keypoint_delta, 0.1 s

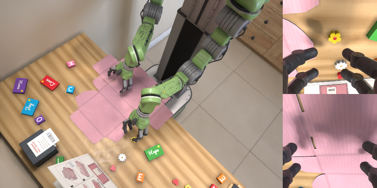R 14 1093 616, -29 96 -6, 60 13 -79, 99, tips 18 -58 147, 18 57 147, -18 58 147, -18 -57 147. L 94 1061 322, -20 92 -33, 70 -10 -71, 36, tips 18 26 147, 18 -27 146, -18 -26 146, -18 26 146. Base. Camera 1140, 11 89 45, 99 -13 0

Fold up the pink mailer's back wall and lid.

R533499501523514505541502507t500500500i500500500m500500500r500499500 L496486472507511523513506517t500500500i500500500m500500500r500500500 B500500500
